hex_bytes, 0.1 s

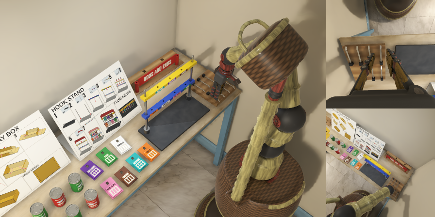R 299 1398 1244, -7 99 7, -69 1 -73, 37. Base. Camera 1481, 1 78 63, 100 -1 0

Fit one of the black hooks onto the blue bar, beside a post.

7ED8048467EF7EE802E43800800800
